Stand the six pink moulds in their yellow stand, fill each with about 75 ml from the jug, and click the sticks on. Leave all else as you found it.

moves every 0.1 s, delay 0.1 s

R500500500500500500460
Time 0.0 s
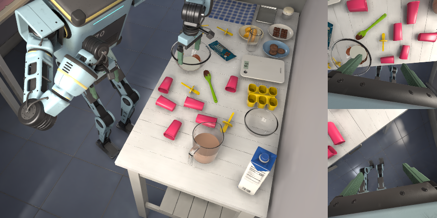C553 R436720446499600499436499423110e387697396 L522712487500600500436500423110e542666562

R503497501500497499460e504495500
R509493504499491499463e511487497
R514494506497481497500e514477496
R518498507496470496500e513469495
R519501507495464495500e511465496
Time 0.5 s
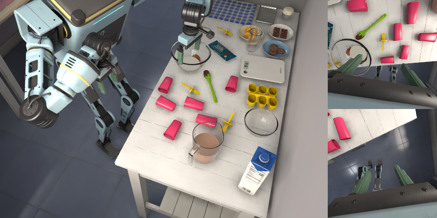C553 R440718448503600497454498411066e391691395 L523712487500600500436500423110e542665562

R520503507493461495500e514471498
R520504508492460496500e519486502
R522504509491461496500e521497504
R522504508490461497500
R522505508489461498500
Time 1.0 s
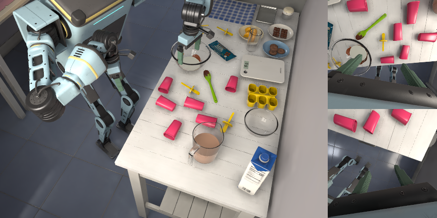C553 R452720452516598489525485404066e400680395 L522712487500600500437500423110e542666562

R522506508488462498500
R522505508487462498500
R522506509486462499500
R522507509485463500500e521492508
R523507508484463501500
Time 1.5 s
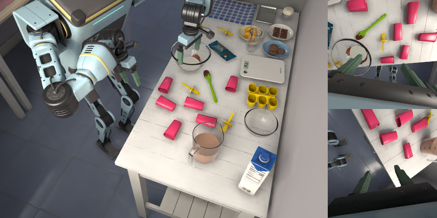C553 R464723457528594481580466451066e412680399 L522712487500600500436500423110e542666562

R523507508483463502500
R522508508482464502500
R521509507481464502500
R521510507480465503500
R521511507479466504500
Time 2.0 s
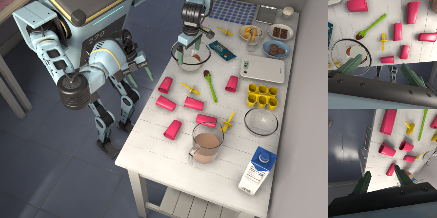C553 R477728462541587473589468532066e425674406 L522712487500600500436500423110e542666561

R522513507479466504500e520487514
R521516506478467505500e519492514
R520521503480472505500e517502514
R518526502485478504500
R514527500491487502500
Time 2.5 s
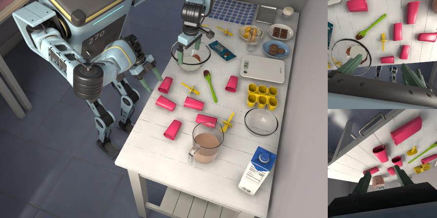C553 R488737464550580467560495580066e434672412 L522712487500600500436500423110e542666562

R509524499
R505516499499499500500
R501507500
R500501500
hold
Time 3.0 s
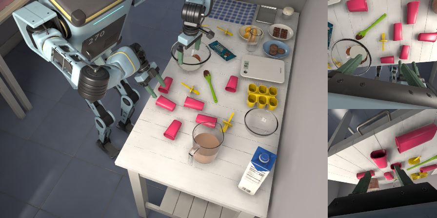C553 R491746464552579467554500584066e437676415 L522712487500600500436500423110e542666562

hold
R502507498
R506518494501500500500
R509527492
R510530492
R509527493
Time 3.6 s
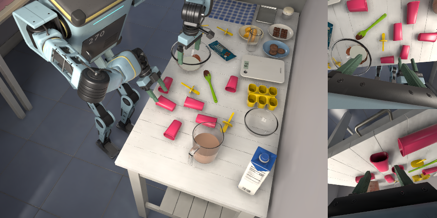C553 R494753462552579467554500584066e436680415 L522712487500600500437500423110e542666562

R508521494
R505513497
R502506499
R500501500
hold
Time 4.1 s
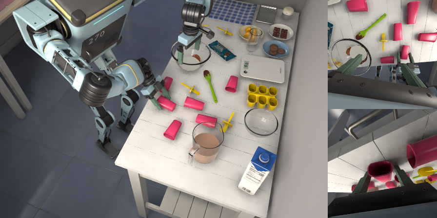C553 R497763459552579467554500584066e436686416 L522712487500600500437500423110e542666562

R500499500500500500481
R500500500
hold
hold
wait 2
R500500500500500500496
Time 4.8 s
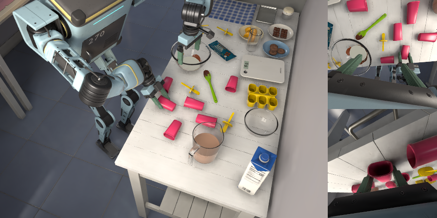C553 R497763459552579467554500584050e436686416 L522712487500600500436500423110e542666562

R500491500
R500478500
R500463497
R500449494e493464490
R499446489505507496500e486467486
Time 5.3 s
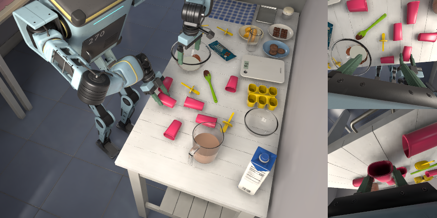C553 R497751458552579467554500584050e434676413 L522712487500600500436500423110e542666562

R499450484512519491500e481480485
R499462480517527487500
R499471478519530485500
R499481478520531484500
R500485478520531484500
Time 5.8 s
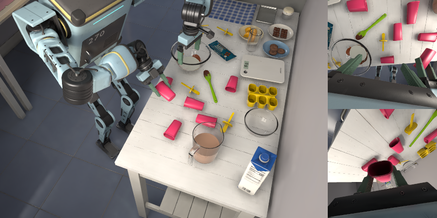C553 R496730450554577467577471557050e425672406 L522712487500600500436500423110e542665562

R499489479521530484500
R499490479521529484500
R499492479521529484500e481514492
R499493479521529484500e482514493
R499494481521529484500e482516494
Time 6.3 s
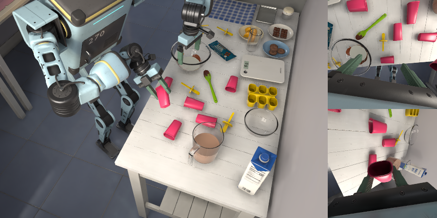C553 R496723438558574465576436491050e413680400 L522712487500600500436500423110e542666562

R499495480522529483500e482517496
R499496481522528483500
R499496482523528483500
R500496482523528483500
R499497483523527483500
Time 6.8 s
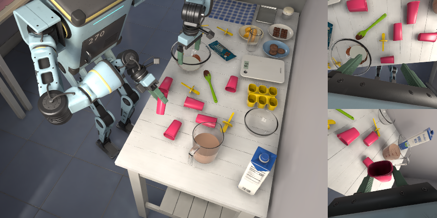C553 R495720428561570463533435431050e404690398 L522712487500600500436500423110e542666562

R499497485523527482500
R500497487524527482500e489515502
R500497488523525483500
R500498490522524484500
R500499493519520486500
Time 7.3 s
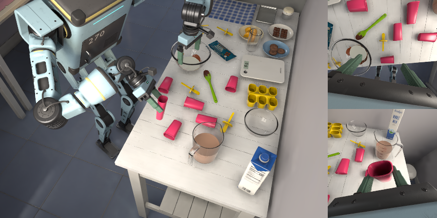C553 R495719419565566461469477408050e397701399 L522712487500600500436500423110e542665562

R500499497515515489500
R500499499509510493500
hold
hold
R500500500500500500500
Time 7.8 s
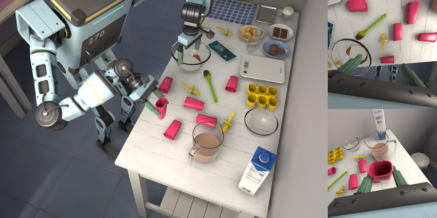C553 R495718417566564460448500414050e396705401 L522712487500600500437500423110e542665562

B500501501
B501504503
B503508505
B504513508
B504517510
B505521513
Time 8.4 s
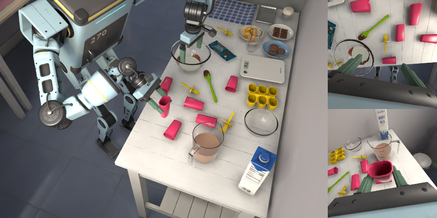C553 R499718421566564461450500414050e401705403 L526712491500600500438500422110e544665565

B507524515
B508527517
B508530519
B508532521
B509534522
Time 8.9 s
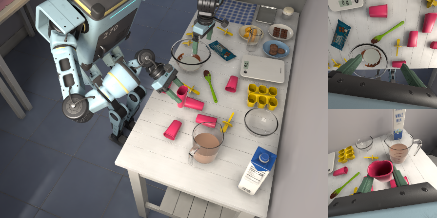C553 R518718435569564465455500411050e420705411 L540712506500600500442500418110e553665582

B509536522
B509537523
B510538524
B510538524
B510538524
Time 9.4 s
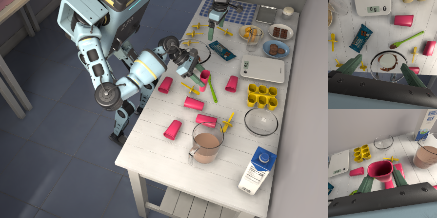C553 R542718457571564471463500407050e447705425 L558712531500600500450500413110e565666607

B510536523
B509535522
B509534521
B508532520
B507529519
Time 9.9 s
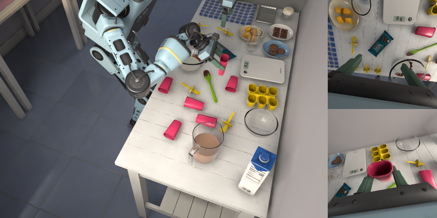C553 R567718484574564478472500404050e477705444 L575712559500600500458500409110e576665637

B507526517
B506522514
B505519512
B504515510
B503511507
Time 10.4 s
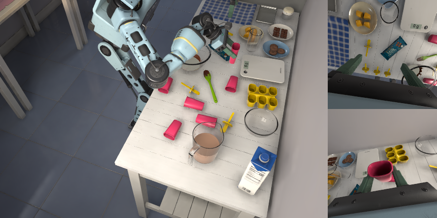C553 R580718501575564483477500403050e492705455 L584712576500600500464500407110e580666653

B502507504
hold
hold
hold
hold
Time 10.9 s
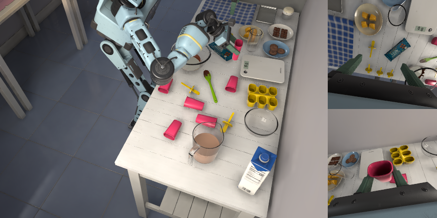C553 R582718504575564483478500402050e494705457 L586712579500600500465500407110e580666656

hold
R510502492
R522505483
R533509473500499500500
R542511467500498500500
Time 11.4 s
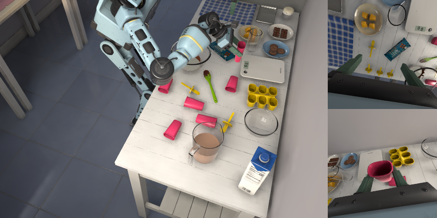C553 R587719501575564483478500402050e494705457 L586712579500600500464500407110e580665656

R546513464e509495503
R547515464500498499500e513495506
R548518465e518497511
R547521469500499499500e522499516
R541524476
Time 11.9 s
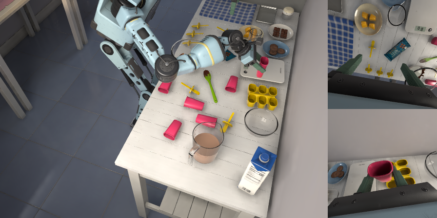C553 R614728480575564486482500402050e503703462 L586712579500600500464500407110e580665656

R534525482
R525522489
R516517495
R508510499500499500500
hold
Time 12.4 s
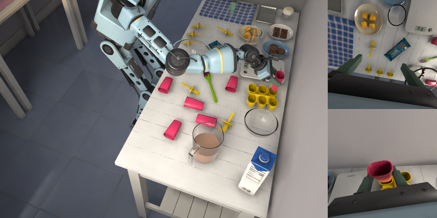C553 R628739473576564486482500402050e510704470 L586712579500600500464500407110e580665656

hold
hold
R498506501500501501500
R497511502499501501500
R498514502499501501500
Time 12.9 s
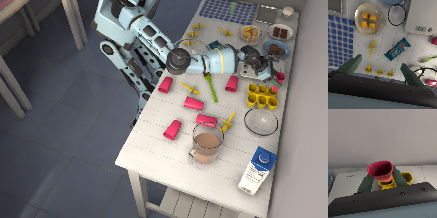C553 R628741473575564487482500402050e511704471 L586712579500600500464500407110e580665656

R500514501
R500514501
R500514501
R501513500
R500512500
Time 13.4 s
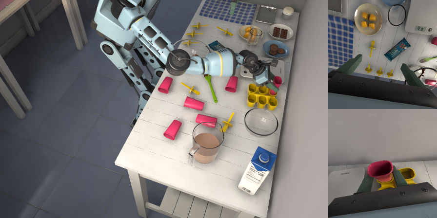C553 R628748474575565485481499402050e511708473 L586712579500600500464500407110e580665656

R500507500
hold
R500500500
hold
R500500500500500500510
R500500500500500500505
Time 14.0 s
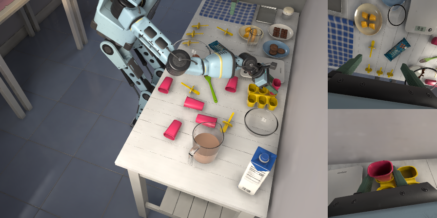C553 R628752474575565485481499402050e511709474 L586712579500600500464500407110e580665656

hold
hold
R498499500
R490492502
R481482504e483496480
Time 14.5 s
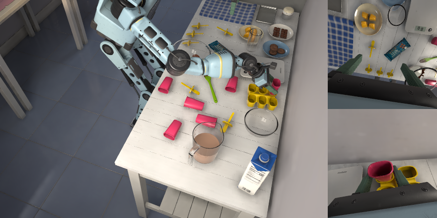C553 R627752474575565485481499402055e510709474 L586712579500600500464500407110e580665656

R472468505501500500500
R468459505504501501500
R467463504516506503500
R467471504529512505500
R470482503535515507500
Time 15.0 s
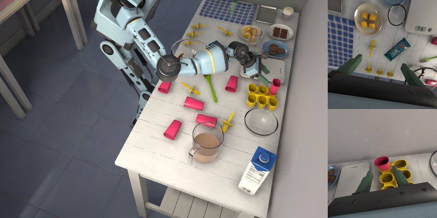C553 R613735476573567489477509403055e499706461 L586712579500600500464500407110e580665656

R474489502535517509500
R476494501534517511500e490498493
R477497502533518513500
R477498501532519515500
R478500501530519516500
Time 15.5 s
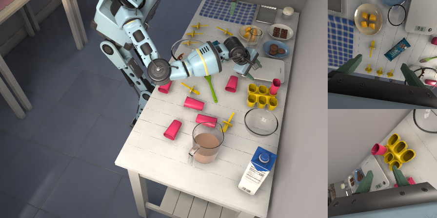C553 R598729477560578514444555438055e492705456 L586712579500600500464500407110e580665656

R479501501529519518500
R479503502528519520500
R480505502526519522500
R481507502524519523500
R481511503523520525500e500501500
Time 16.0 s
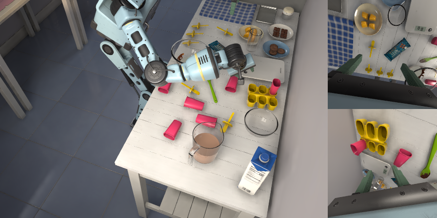C553 R585731478539582542410543501055e490707456 L586712579500600500464500407110e580665656

R482515504521519525500
R486522505516515521500
R491528507511511516500
R496527507506506509500
R500521505
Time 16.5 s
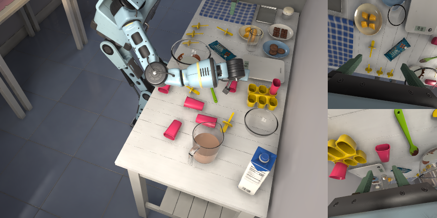C553 R578740481523579557406503534055e490710457 L586712579500600500464500407110e580666656

R501512502
hold
R500500500
hold
R500502501500500500511
R501512505
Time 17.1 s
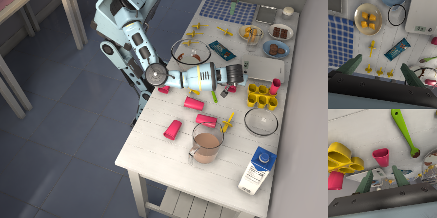C553 R578746482522578558407500536055e490713459 L586712579500600500464500407110e580666656

R501523509499499501500
R502529512
R503530513
R503527511
R503520508
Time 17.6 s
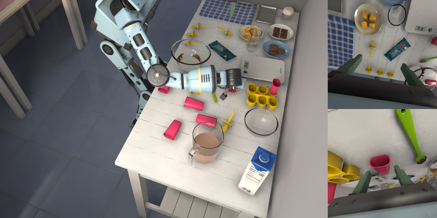C553 R579758487521579557406499535066e491717463 L586712579500600500464500407110e580666656

R501511504
hold
R500500500
hold
R500500500500500500481
hold
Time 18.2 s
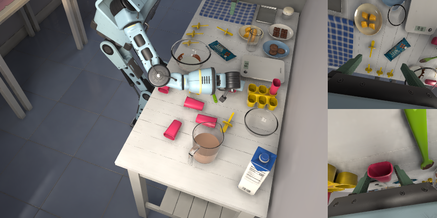C553 R579763489521579557406500535066e491719465 L586712579500600500464500407110e580666656

R500500500
hold
R500498500
R500488500500500500495
R501474500
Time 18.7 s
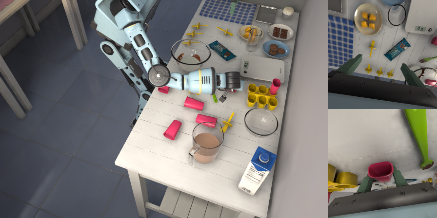C553 R579763489521579557406500535050e491719465 L586712579500600500464500407110e580666656

R502459499
R503448497500499499500e505479489
R508446493496495493500
R513450489491491486500
R516462487485486480500
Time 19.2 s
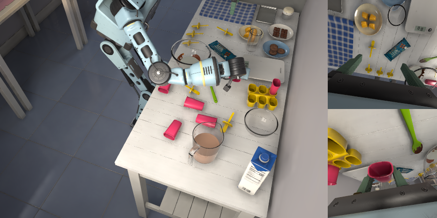C553 R582738487524580555405508530050e494709459 L586712579500600500464500407110e580665656

R519473485481482476500
R519485485479481476500
R519490484477481476500
R519494484476482478500
R520495484474481479500
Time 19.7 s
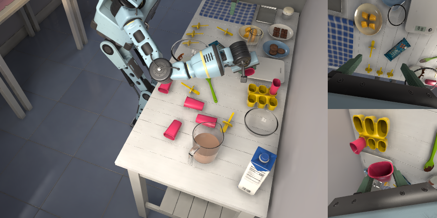C553 R591727480542582538413549491050e495705457 L586712579500600500464500407110e580665656

R520498484473481481500
R520500484472482483500e499495497
R520502484471483485500
R520502483469483486500
R520504484468483488500
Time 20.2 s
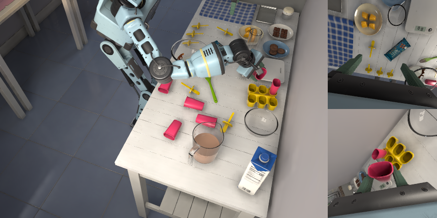C553 R603726470562577512449552432050e495703457 L586712579500600500464500407110e580665656

R521506484468484490500
R523508483467485491500
R525510483468486493500
R526515484477491496500
R526520487486495498500
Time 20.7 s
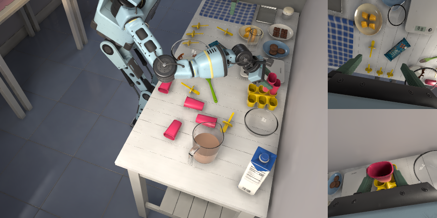C553 R615730462574567491478511403050e498702459 L586712579500600500464500407110e580665656

R520520491
R514516495499500499500
R507509498
hold
hold
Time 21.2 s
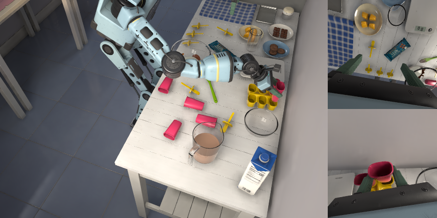C553 R624739457576564486482499402050e506704465 L586712579500600500464500407110e580665656

R500500500
R500501499
R500506499499500501500
R499512498
R499515498499499501500
R499514499e500501501
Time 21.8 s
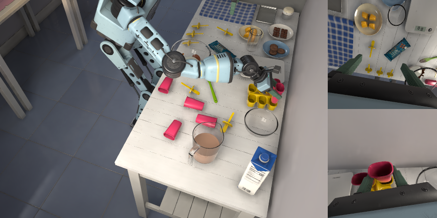C553 R624742457575564486482499402050e506705466 L586712579500600500464500407110e580665656

R500515500e501502502
R500515500
R500515501
R500512501
R500507501
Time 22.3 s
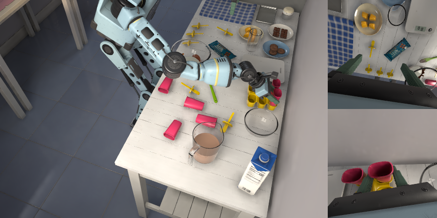C553 R624750457575565486483498401050e506707468 L586712579500600500464500407110e580666656

hold
hold
R500500500500500500510
R500500500500500500505
hold
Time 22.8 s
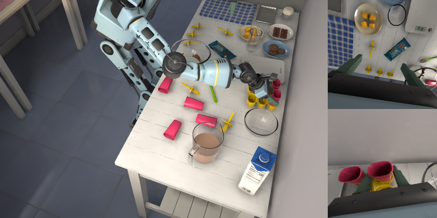C553 R624751457575565486483498401055e507707468 L586712579500600500464500407110e580665656

hold
R495495501
R485487503
R474474503
R466461501501500501500
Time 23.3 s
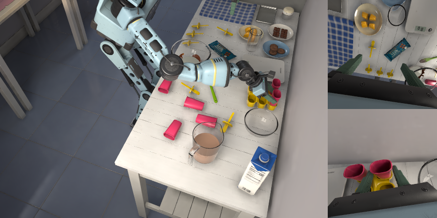C553 R620748458575565486483498401055e503708465 L586712579500600500464500407110e580665656

R458458495504501509500
R449467486508502520500
R443478478511503530500e489465480
R439488473513503536500
R437494470514504539500
